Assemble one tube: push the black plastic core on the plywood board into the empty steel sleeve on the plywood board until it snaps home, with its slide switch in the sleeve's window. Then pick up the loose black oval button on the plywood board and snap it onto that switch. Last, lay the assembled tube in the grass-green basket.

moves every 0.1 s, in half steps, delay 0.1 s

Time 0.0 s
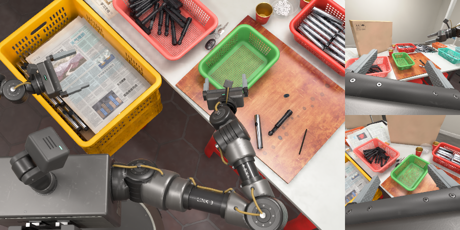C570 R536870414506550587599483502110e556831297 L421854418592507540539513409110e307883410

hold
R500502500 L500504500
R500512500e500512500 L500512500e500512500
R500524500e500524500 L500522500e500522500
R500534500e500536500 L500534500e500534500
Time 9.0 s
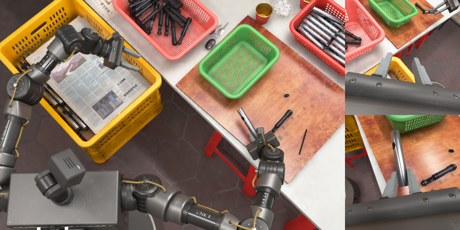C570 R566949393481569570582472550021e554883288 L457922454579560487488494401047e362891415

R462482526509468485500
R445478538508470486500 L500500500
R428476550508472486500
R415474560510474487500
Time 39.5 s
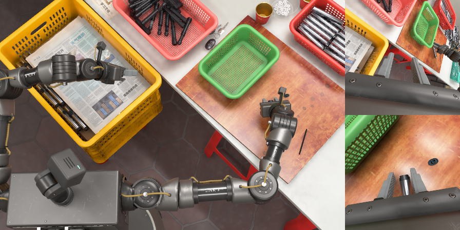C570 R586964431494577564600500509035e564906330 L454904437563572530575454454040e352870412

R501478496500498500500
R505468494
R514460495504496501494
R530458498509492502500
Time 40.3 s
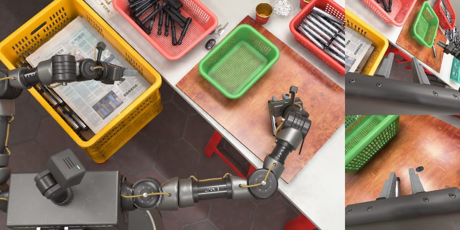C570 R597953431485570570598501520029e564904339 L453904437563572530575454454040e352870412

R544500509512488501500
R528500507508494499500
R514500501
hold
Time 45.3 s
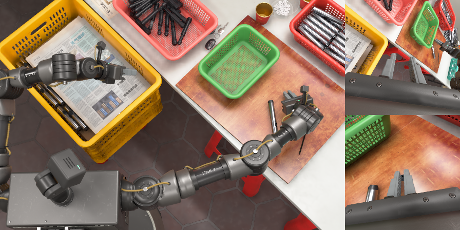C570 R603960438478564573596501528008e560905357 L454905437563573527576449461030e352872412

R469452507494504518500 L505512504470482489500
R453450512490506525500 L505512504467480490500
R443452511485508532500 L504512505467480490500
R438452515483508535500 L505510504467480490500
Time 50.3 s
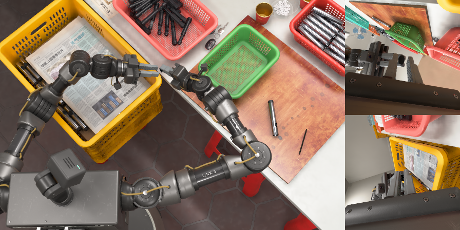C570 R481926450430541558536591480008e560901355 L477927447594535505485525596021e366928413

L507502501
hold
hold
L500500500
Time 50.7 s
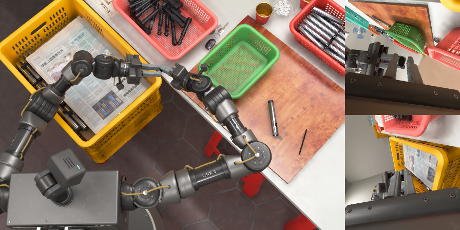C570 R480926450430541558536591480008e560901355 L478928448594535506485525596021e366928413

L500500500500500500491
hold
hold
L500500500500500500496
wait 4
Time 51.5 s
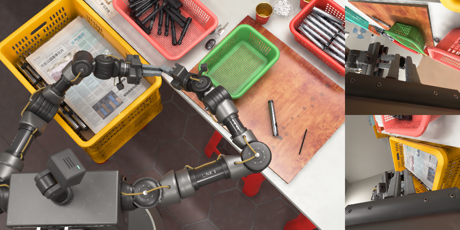C570 R481926450430541558536591480008e560901355 L479928448594535505485525596014e367928412

R500498500500500500506
hold
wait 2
R501498498
R506496495
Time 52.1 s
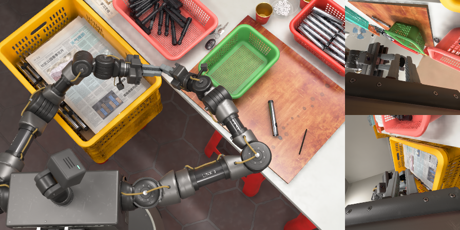C570 R481925451430541558536591480014e560901355 L479928448594535506485525596014e367928412

R518492486
R531490476
R549490467501498496528 L498498499
R568494459501496493500 L498496499504502501500
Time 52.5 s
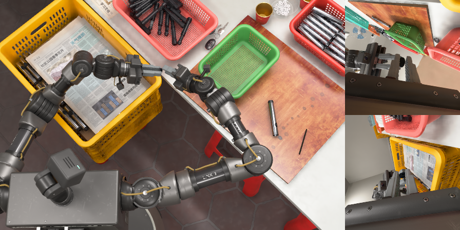C570 R485924447430541558537591480014e562901348 L479928448594535505485525596014e367928412

R582500453500496490500 L496496499512506501500
R592506450499496489500 L493494499520510503500
R599508448498496486500 L490492500528514504500
R601508449498496486500 L488488499530516503500
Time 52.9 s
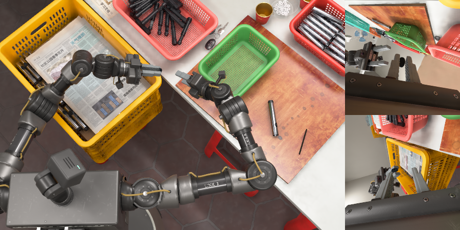C570 R502924438431546556543588481042e564903335 L478927448593535504490515598014e365925414

R601510449498496486500 L488488499533518503500
R601512449498494486500 L490488497535518504500
R601512449499494484500 L490488500535518504500
R597514451499494482500 L488488499535518504500
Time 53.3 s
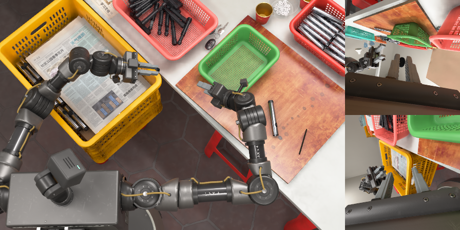C570 R523926428434553554552583482042e565904326 L476925447593537502502492600014e363920415

R592516453499494479500 L487488500535518504500
R584518457498492473500 L488488499535518504500
R571518464498490473500 L490490500530516503500
R550516475498492476500 L493494499522512502500
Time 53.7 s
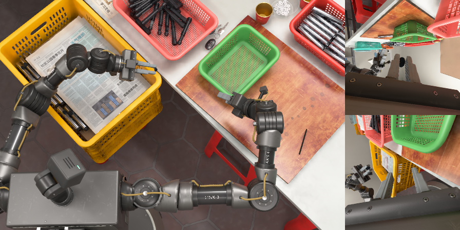C570 R541929418441562551565574485042e564904325 L473922447592540499514468594014e361915416

R534514483498494480500 L494494501516508502500
R528512487498496483500 L496496499513506503500
R528510487499496484500e498480499 L494496498513506503500e498494503
R531510483499494484500e499470492 L494496498514508501500e499498502
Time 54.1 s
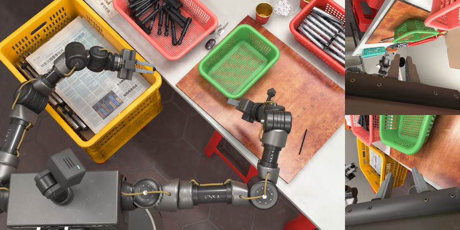C570 R548932415447569549574566487042e564902326 L472921447591541499520458589014e360913417

R536514480498494480500e499464489 L493492499517510501500e491484505
R543514478498492476500e497470490 L493494499519510502500
R546514477500492474500e496470492 L493492499522510502500
R556516473499492472500e495464486 L493492499526514502500
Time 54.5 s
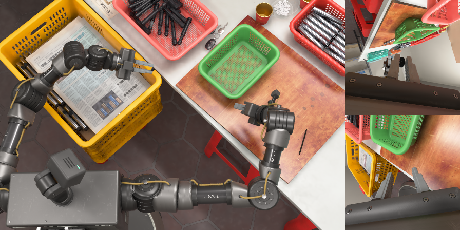C570 R556934411455576546583555491042e564896324 L471920447590543498526448581014e358910417

R569522467499490466500e493454479 L490492500530518503500
R575522462498488463500e490444474 L488492499533520503500
R575522462499488462500e486438469 L487490497533520503500
R575520462499488462500e483436469 L488490499533520503500
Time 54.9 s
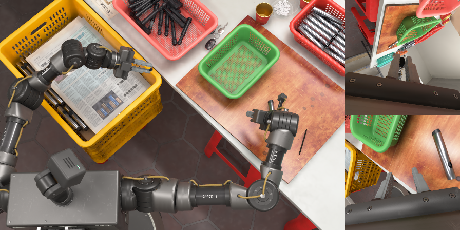C570 R570939404470585543594534497042e562885319 L469919447589545496537433564014e357905418

R577522463499488462500e484448475 L488492499533520503500
R571524467500490464500 L488492499533520503500
R562530472499492469500 L487492500533520503500
R545532482500494477500 L490492500530518503500
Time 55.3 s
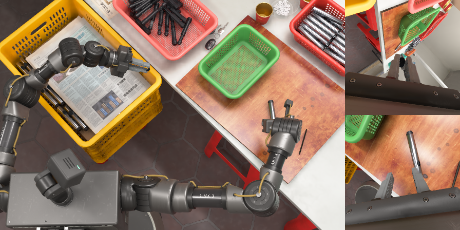C570 R584943398489591541599510505042e560878315 L467917447588548495546421542014e355900418

R531534489499496484500 L490494500526516502500
R514528498 L493496499519512502500
R504522501500500497500 L494498501513508500500
R499512502
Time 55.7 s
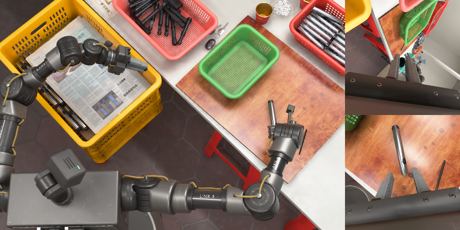C570 R590950396496591540600501508042e560880314 L465916447586550494550417523014e354897418

L498498499
hold
hold
hold
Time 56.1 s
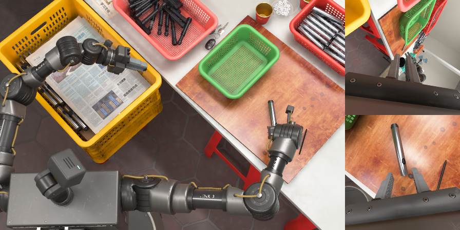C570 R590951396497591540600500508042e560880314 L465916446586550494550416522014e354897418

R500506500
R500514503
R499528504
R499538507
R498546509
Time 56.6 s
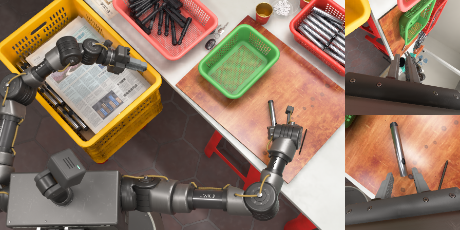C570 R590955396496591540600500508042e561882315 L465916446586550494550416522014e354897418

R498544509
R498536506
R499526504
R499516504
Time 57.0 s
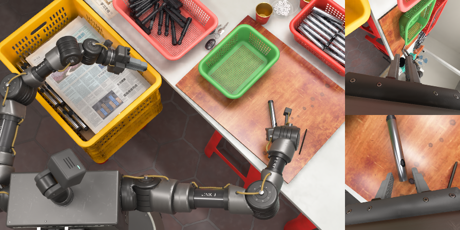C570 R590963398496591540600501508042e562886317 L465916446586550494550416522014e354897418

R499508502
hold
R500500500
hold
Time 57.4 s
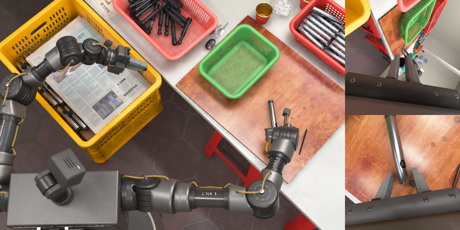C570 R590965398497591540600500508042e562886317 L465916446586550494550416522014e354897418

R500500500501500498460
R500498500501500498460
R500498500500500500460
R500498500500500500469
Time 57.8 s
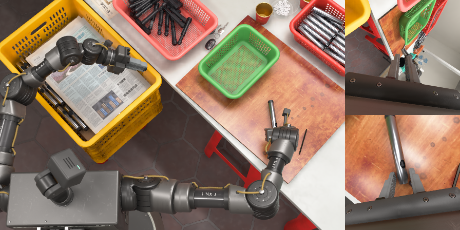C570 R590964399497591541600500508022e562886317 L465916446586550494550416522014e354897418

L500500500
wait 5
R498492499
R500484500 L500500500502500501500
R502468501 L498498499504502501500
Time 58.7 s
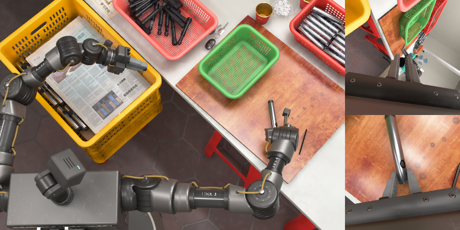C570 R590964398497591541600500508022e562885317 L465916446586550494550416522014e354897418

R504456505501496498500 L496498499507506501500
R509444515504490495500 L493498499514512501500
R514438524506484492500e500494513 L491498498520516500500
R521438532509476489500 L491496498527520501500
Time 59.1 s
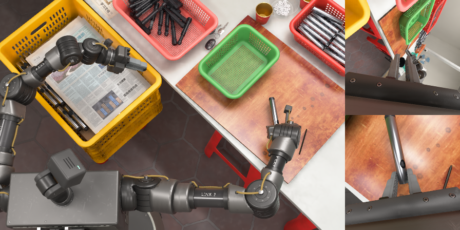C570 R591955400497591542599498512022e562883318 L464916446586551493552415513014e354894418

R519442538511470486500 L490496497530524501500
R504448541512470484500 L488496499532524502500
R478452541512470484500 L488496499530524501500
R448458541514470485500 L488494499530524501500
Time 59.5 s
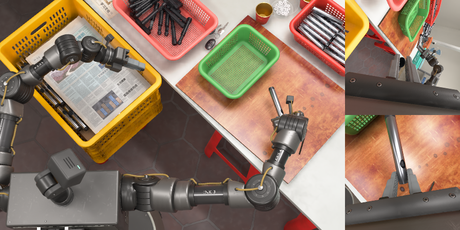C570 R593944408497588548594487531022e561881322 L463915446584554490552416487014e353890417

R421464540514468485500 L488494499530524503500
R405468540513470487500 L487494500532524502500
R398470540511470486500 L488496499532526502500
R396472539511470486500 L487498500530524501500
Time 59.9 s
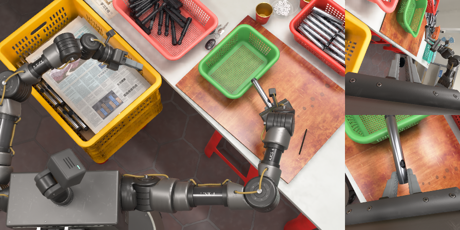C570 R577937416495584554584474548022e561880319 L460914446581557488549422460014e353885416

R394472539513468487500 L488496499532524502500
R394472539513468487500e505514514 L488496499532524502500
R394472539513468487500 L490496497532526502500
R392474540511468486500 L488496499532526502500
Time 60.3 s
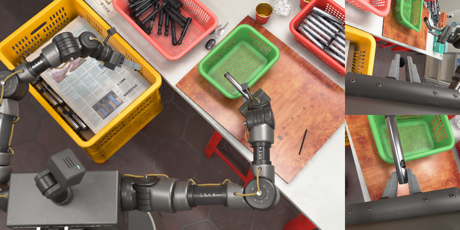C570 R556931424491580559568462562022e561881322 L458913446578561487541434437014e353880415

R394474539511468486500 L487496500532524502500
R394472539513470487500 L487494500530524501500
R394470539513470487500 L487496500530524501500
R395474534511472489500 L488494499532524502500
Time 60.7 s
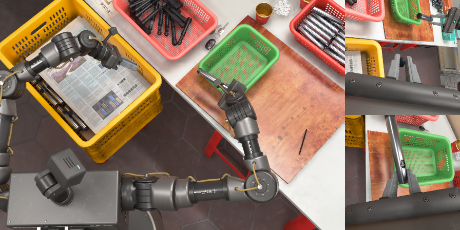C570 R535926431486576563549450571022e561878330 L456913446575564487528450418014e352875413

R394480532510474490500 L488496499532524502500
R391486526509476492500 L490496500532526502500
R390492524509480492500 L490496500530526501500
R387496521508482493500 L489496501532524502500
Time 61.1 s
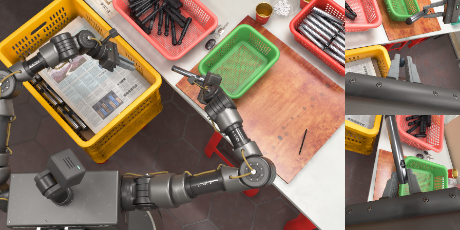C570 R513923437481574565532442575022e555865339 L454912446572568488513470405014e352870412

R387498518506484495500 L487496500532524502500
R388500517505486494500 L488494499532524502500
R388500517505486494500 L490496500529524502500
R387500518506486495500 L494502501524520501500
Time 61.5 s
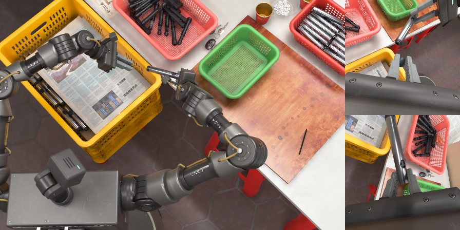C570 R491923441478572566521438576022e543852353 L452911446570571492496492400014e351866410

R391500516506486495500 L499510502520518500500
R402500515506486495500e436466566 L504516501516512499500
R413500514504488495500e449486562 L508518499510506500500
R437500509502492497500e470502548 L510518497
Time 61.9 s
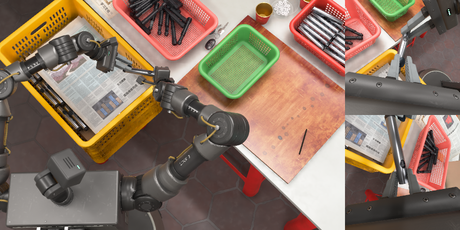C570 R469923444475571566511434575022e530844367 L452913446569572493485505401014e351865410

R459500506503494500500e484504531 L508514499
R482498504e495504514
Re499502504 L501502498
hold
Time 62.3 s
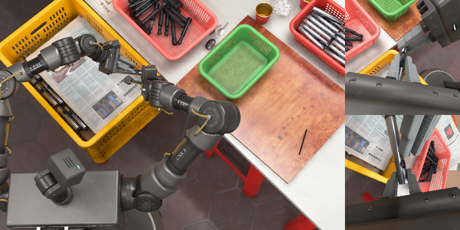C570 R462924445473570566508433574022e528845371 L453916446569572494485506401014e352866410

hold
hold
L503500500
L507502498
L514504495500502500500
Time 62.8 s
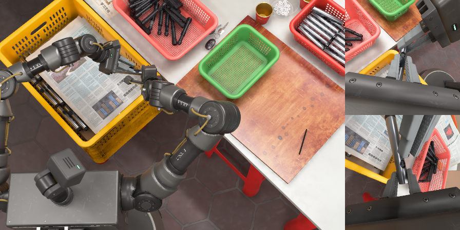C570 R462923445473570566508433574022e528845371 L454916446569573494485506401014e352866410

L519506495
L518506496
L515506497
L510504497
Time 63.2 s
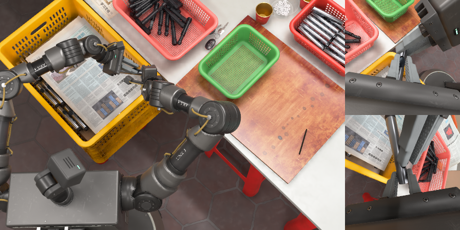C570 R462923445473570566508433574022e528845371 L457917445568573493484505401014e356867410

L506502499
hold
L500500500
hold
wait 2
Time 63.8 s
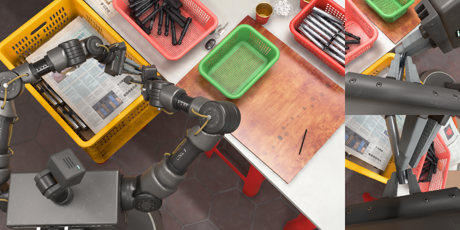C570 R462923445473570566508433574022e528845371 L458917445569572493484506401014e356868410

L500500500
L500502500
L500504500499498502500
L500504500
L500504500
hold
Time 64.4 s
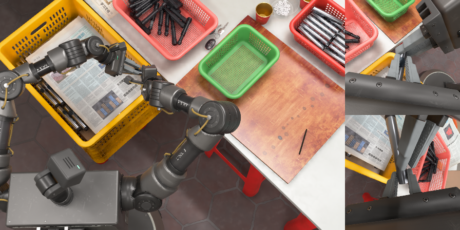C570 R462923445473570566508433574022e528845371 L458918445568573494485505401014e357868410

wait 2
L500500500
L500502500
L500506500
L500508500
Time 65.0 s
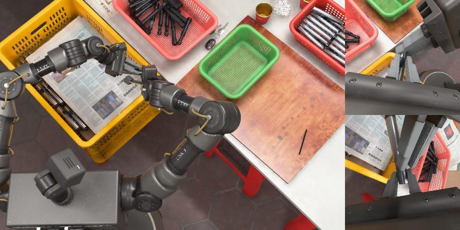C570 R462924445473570566508433574022e528845371 L458919445568573493485505401014e357868410

R498498499 L500508500
hold
hold
L500506500
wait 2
L500504500
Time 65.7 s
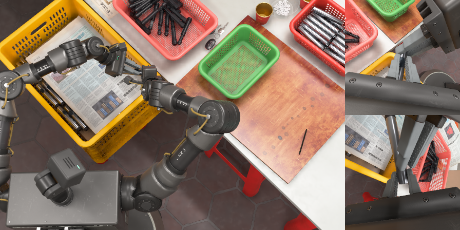C570 R462924445473571566507434574022e528845371 L458919445568573493485505401014e356869410

L498502499
L498498499
L500494500
L500494500
L500494500
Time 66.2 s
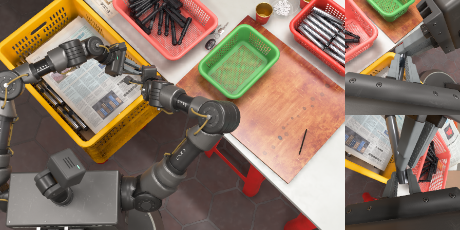C570 R462923445473570566508433574022e528845371 L458918445568573493485505401014e357868410

hold
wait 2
L500498500
L500500500501500498510
L500500500501500498509
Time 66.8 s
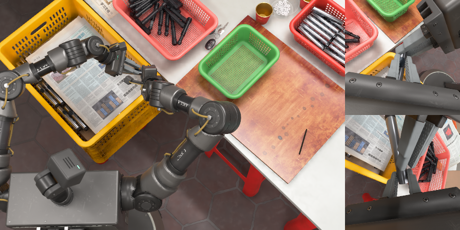C570 R462923445473570566508433574022e528845371 L458918445568573493485505401014e357868410

hold
hold
hold
L497496500
L494490501
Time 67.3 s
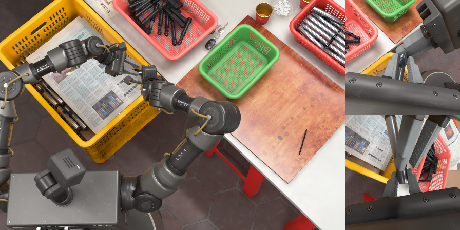C570 R462924445473570566508433574022e528845371 L458918445568573494485505401023e356868410

L490480500
L488474499
L487470500
L487472500
